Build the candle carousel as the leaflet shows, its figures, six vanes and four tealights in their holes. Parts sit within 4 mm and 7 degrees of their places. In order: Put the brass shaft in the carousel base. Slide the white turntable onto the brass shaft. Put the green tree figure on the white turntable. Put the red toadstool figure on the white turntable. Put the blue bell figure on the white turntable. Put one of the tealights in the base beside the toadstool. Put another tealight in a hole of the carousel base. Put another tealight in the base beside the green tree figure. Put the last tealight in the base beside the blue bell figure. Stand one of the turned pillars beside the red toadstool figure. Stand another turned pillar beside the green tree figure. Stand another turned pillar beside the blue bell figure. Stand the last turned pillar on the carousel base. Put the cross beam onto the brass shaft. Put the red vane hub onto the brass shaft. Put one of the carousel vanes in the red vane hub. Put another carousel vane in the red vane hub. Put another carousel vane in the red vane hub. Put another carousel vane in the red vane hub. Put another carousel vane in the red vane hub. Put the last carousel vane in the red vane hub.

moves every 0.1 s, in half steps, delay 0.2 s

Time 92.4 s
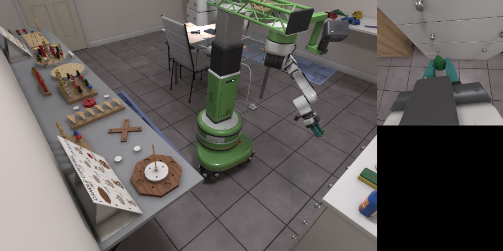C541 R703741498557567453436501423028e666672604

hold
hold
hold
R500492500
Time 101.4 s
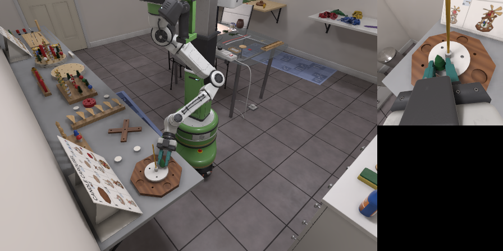C541 R467731427482553417402497519028e532666528

hold
hold
R496504498500500498511
Re512484495
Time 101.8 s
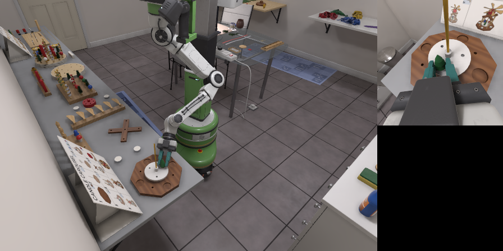C541 R467732428482553417402497519028e532667529

hold
hold
hold
hold
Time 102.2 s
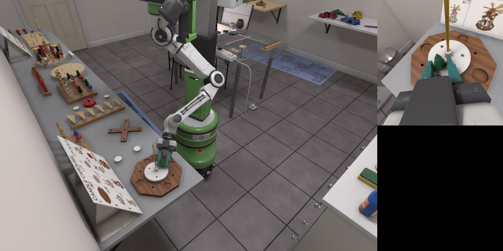C541 R467732427482553417402498519039e532666528

R498500502
R501496508
R502492520
R503484532
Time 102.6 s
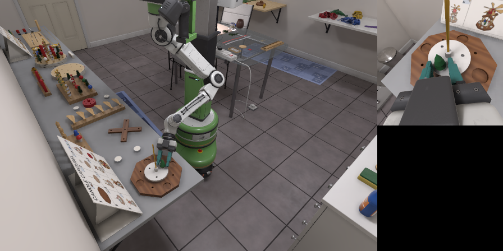C541 R467732428483553417402498519039e532666528

R504478540
R502472546
R490474547
R470476545
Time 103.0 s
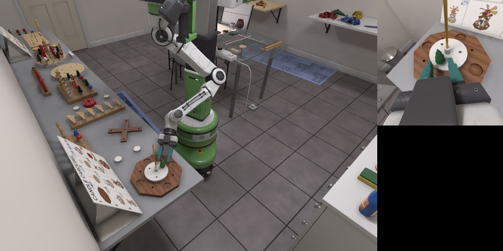C541 R469728434483553417402498519039e535664533

R443480539500500500509
R417482536
R393486534502502498500
R377490533502506498500
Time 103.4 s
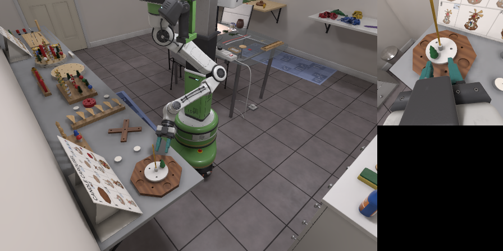C541 R465723442483553417402498519039e535665540

R368494532506512497500
R365498534512524495500
R361502537517540490500
R359506541523556486500
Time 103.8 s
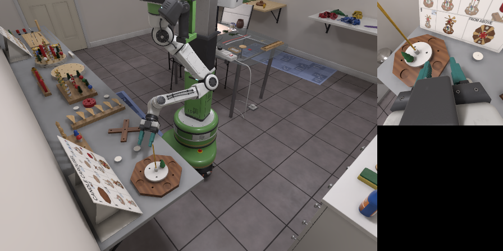C541 R439719451479555419403498524048e523676536

R365508542526566482500e473482384
R375506541528572479500e465474379
R383506541526572478500
R387506538520568474500e432474388
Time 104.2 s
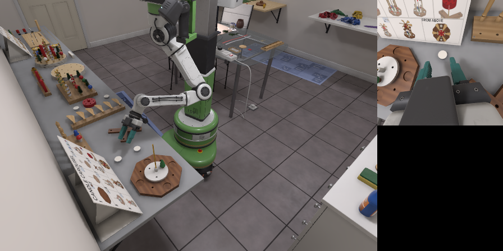C541 R410720460459569440418501557048e513679515

R389504536516566474500e409502430
R387502534514556479500e393530474
R386500532508544481500e384540501
R386502532505534486500e386526502
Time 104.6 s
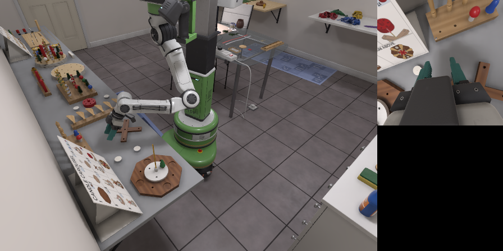C541 R387720469453585476456501590048e494677492

R384504531503522490500
R390506522500512496500
R403508517
R428510509
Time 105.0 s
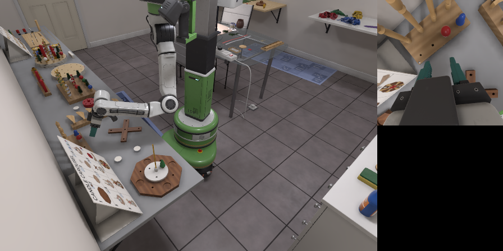C541 R363720476459591493481499598048e466682490

R452516502498498500500
R472516497
R486514497
R494510497
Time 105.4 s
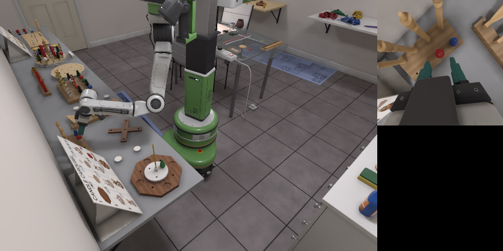C541 R348721479459591494483500599048e451679487

R496508496
hold
hold
hold
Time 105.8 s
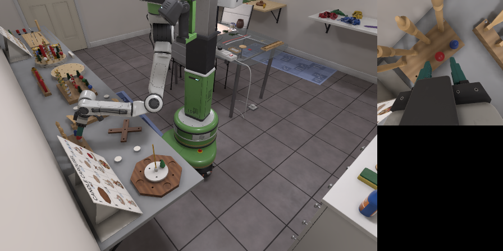C541 R346723479459591493483500599048e450678487

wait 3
R492512497
R488522497
R482534496
R479544494
R477546494
